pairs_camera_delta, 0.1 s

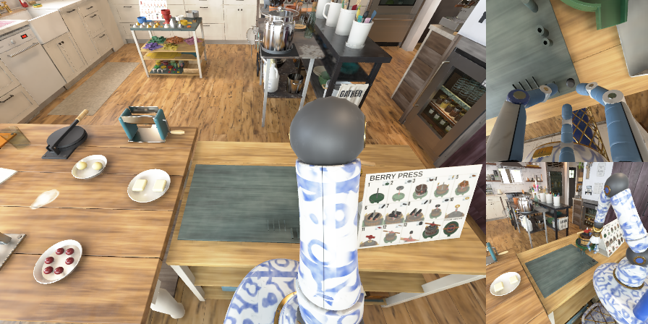R 263 191 746, 0 67 74, 60 60 -53, 35, tips 0 -26 147, 22 13 147, -22 13 147. Base. Camera 796, 0 -68 -74

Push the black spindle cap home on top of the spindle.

position x=+1 y=+34 z=+7 rotation rx=-0.5 ry=-3.0 rz=-3.3 grip=-1 thumb thumb_x=+0 thumb_y=+0 thumb_z=+0 index index_x=+0 index_y=+0 index_z=+0 middle middle_x=+0 middle_y=+0 middle_z=+0 | base forward=+0 left=+0 turn_left=+0.0
